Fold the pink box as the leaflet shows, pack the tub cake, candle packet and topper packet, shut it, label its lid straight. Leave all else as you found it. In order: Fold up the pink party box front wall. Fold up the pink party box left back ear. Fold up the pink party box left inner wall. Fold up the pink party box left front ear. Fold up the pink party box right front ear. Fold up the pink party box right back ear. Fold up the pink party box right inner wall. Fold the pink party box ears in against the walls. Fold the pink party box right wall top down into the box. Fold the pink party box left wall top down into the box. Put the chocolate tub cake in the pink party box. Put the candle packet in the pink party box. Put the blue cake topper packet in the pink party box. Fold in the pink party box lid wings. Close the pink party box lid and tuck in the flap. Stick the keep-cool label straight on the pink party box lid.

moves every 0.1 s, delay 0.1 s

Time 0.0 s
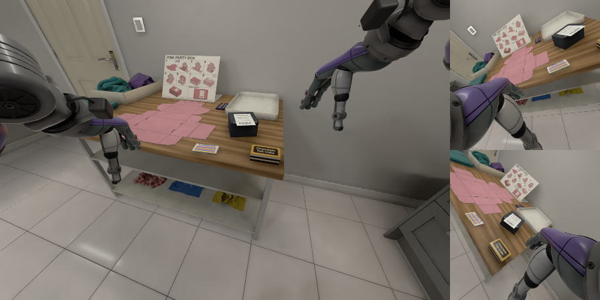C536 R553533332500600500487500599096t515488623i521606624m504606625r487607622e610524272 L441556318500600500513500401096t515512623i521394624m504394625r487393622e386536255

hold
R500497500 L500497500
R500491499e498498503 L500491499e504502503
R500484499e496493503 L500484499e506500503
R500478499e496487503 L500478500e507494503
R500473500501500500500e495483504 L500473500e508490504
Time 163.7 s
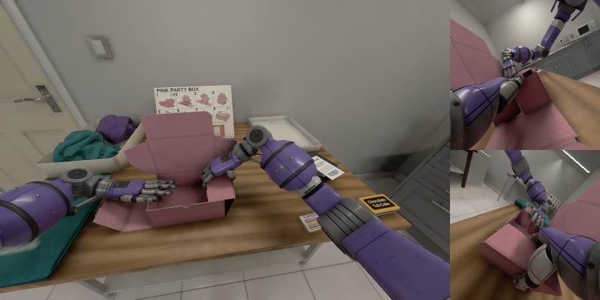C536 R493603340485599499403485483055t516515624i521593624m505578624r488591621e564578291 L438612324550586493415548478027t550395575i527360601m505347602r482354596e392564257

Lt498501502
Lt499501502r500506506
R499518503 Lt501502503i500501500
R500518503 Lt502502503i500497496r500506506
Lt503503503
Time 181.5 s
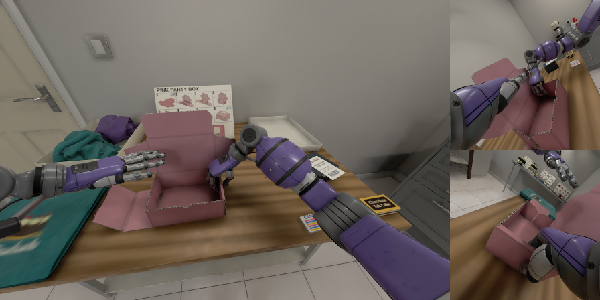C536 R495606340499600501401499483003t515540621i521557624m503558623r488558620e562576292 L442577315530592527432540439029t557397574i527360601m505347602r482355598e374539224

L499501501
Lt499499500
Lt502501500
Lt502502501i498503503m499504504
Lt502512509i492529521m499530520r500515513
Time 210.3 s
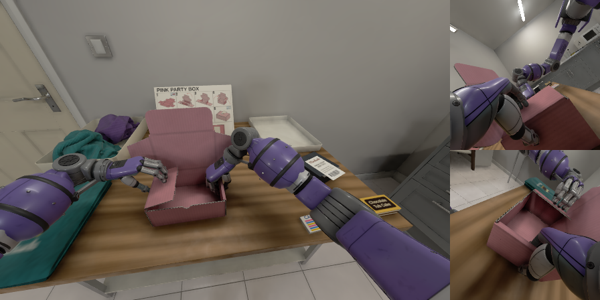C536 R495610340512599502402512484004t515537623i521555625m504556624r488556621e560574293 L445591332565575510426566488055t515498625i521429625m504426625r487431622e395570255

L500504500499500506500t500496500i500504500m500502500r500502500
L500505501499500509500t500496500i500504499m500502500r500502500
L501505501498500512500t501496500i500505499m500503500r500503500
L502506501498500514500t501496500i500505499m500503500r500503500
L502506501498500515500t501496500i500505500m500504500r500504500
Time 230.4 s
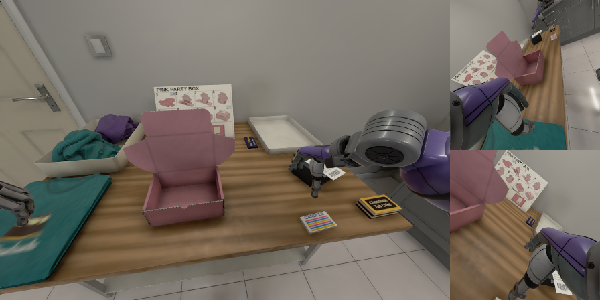C536 R555579326500600500479500598093t515491624i521600626m504599626r487601623e618549257 L391572287500600500428500431031t515476625i521430625m504431626r488430622e375524200

Ri500502499
R503501499t500504501i500498501m500497500r500499500
R520501499500501500500t500510501i500492501m500491500r500492500
R540501499499502500500t500514501i500489500m500488500r500488500
R551500499t500506500i500490499m500489500r500488500
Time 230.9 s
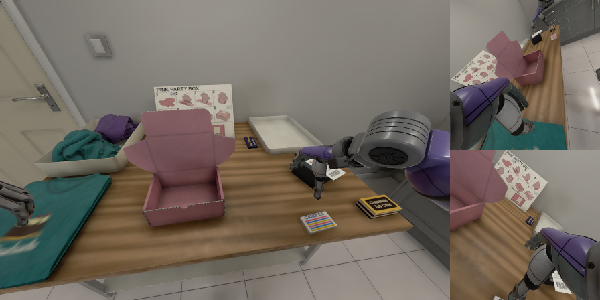C536 R561580325501600500480500598088t515496624i521598626m504599625r487600622e622540249 L391572287500600500428500431031t515476625i521430625m504431626r488430622e376524200

R551499499500502501500t500505500i500497500m500495500r500495500
R552499499t500504500i500499500m500499500r500497500
R552499499501502500500t500510500i500496500m500498500
R553499499501503500500t500502500i500499500m500499500
R553500499t500498500m500499500
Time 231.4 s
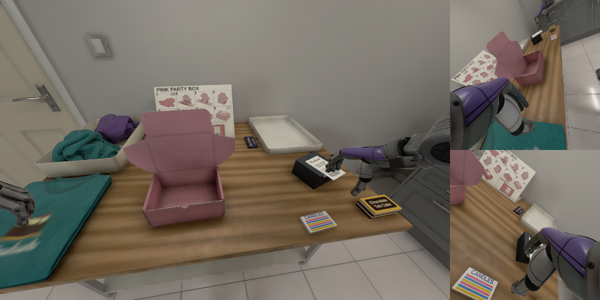C536 R586580325500600500483500599070t515506624i521590625m504592625r487592622e623515235 L391572287500600500428500431031t515476625i521430625m504431626r488430622e376524200

R552500499500502500500i500501500
R550502499500502500500
R545512499500502499500
R538525499
R534535499
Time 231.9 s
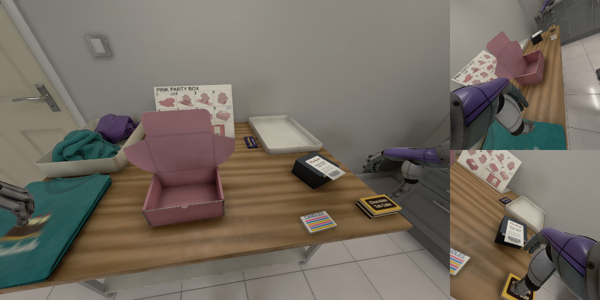C536 R613581324500600501487499599072t515504624i521590625m504591625r487591622e622511229 L391572287500600500428500431031t515476625i521430625m504431626r488430622e375524200

R530538499
R518526499
R506510500
hold
hold
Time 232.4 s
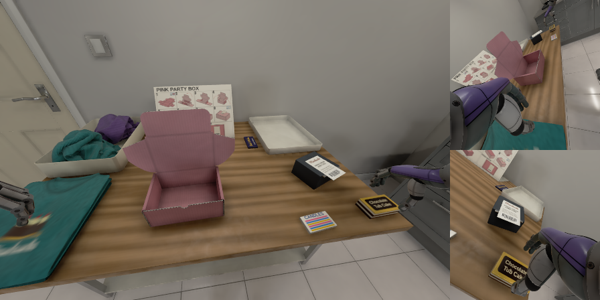C536 R625596324500600500487500599072t515504624i521590625m504591625r487591622e624518232 L391572287500600500428500431031t515476625i521430625m504431626r488430622e375524200

R498515499500498500500
R497530499500496500500
R498534499
R499528500
R499516500
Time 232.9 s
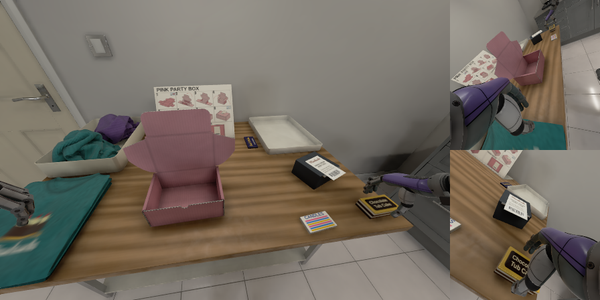C536 R625605323500600500484500599072t515504624i521590625m504591625r487591622e625523235 L391572287500600500428500431031t515476625i521430625m504431626r488430622e375524200

R500505500
hold
hold
Rt500503500i500497500m500497500r500497500
Rt500508500i500492500m500492500r500492500
Rt500512500i500488500m500488500r500488500
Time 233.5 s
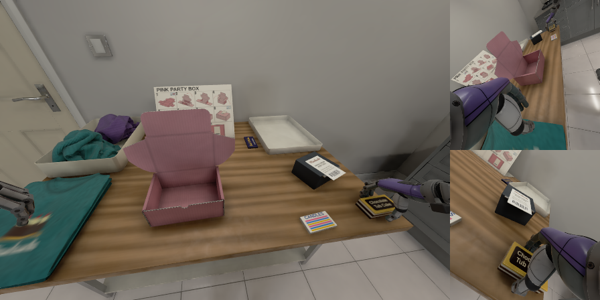C536 R624610323500600500484500599065t515507624i521587625m504587625r487588622e625525236 L391572287500600500428500431031t515476625i521430625m504431626r488430622e375524200

Rt500511500i500489500m500488500r500488500
Rt500503500i500499500m500500499r500495500
Rt500509499i500498500m500502500r500499500
Rt500516498i500494499m500500499r500499500
Rt500516498i500492499m500497500
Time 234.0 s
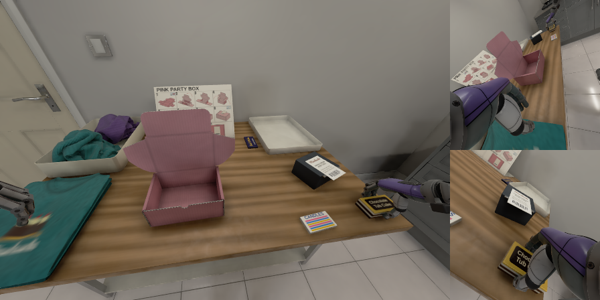C536 R624610323500600500484500599052t516514624i521581625m504582625r487581622e625525236 L391572287500600500428500431031t515476625i521430625m504431626r488430622e375524200

Rt500517497i500488498m500494499
Ri500488499
Rt500518498r500497499
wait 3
R500497500
R500484500
R499469500
R493459500
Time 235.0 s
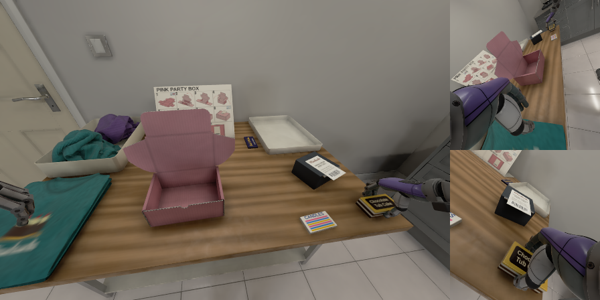C536 R624607323500600500484500599051t515514625i521580625m504580625r487580621e625523235 L391572287500600500428500431031t515476625i521430625m504431626r488430622e375524200

R485456501
R479456501
R473458501
R462473502
R453490503e499496505
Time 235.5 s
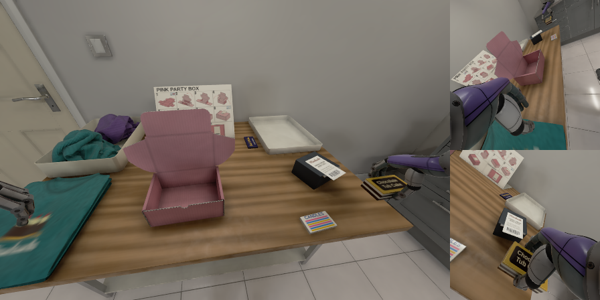C536 R615584324501600500484500599051t515514625i521580625m504580625r487580621e623513230 L391572287500600500428500431031t515476625i521430625m504431626r488430622e375524200

R447498503
R446500502500500501500
R446501502
R445500502
R447500503
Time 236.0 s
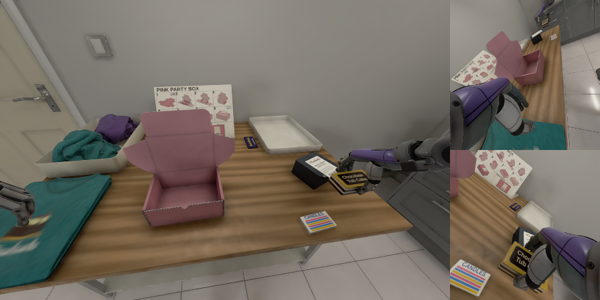C536 R585582325501600500484500599051t515514625i521580625m504580625r487580621e624519238 L391572287500600500428500431031t515476625i521430625m504431626r488430622e375524200

R447500503
R447500503
R449499502e478570543
R446499502e469556548
R446499502
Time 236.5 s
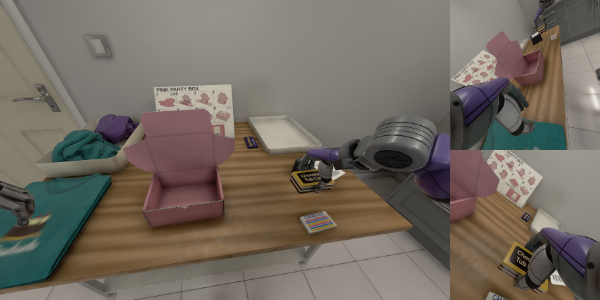C536 R556582327500600501484499599051t515514625i521580625m504580625r487580621e616554259 L391572287500600500428500431031t515476625i521430625m504431626r488430622e375524200

R446500502
R446500502
R446500502
R446500502
R446500502
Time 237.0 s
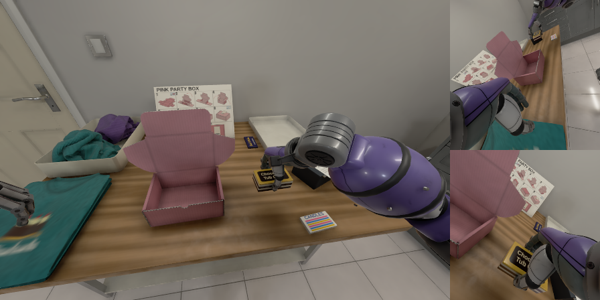C536 R530581328500600500484500599051t515514625i521580625m504580625r487580621e597566278 L391572287500600500428500431031t515476625i521430625m504431626r488430622e375524200

R447500503
R448500503e452501524
R448500502e453498521
R446499502e450497518
R447499502e451497513
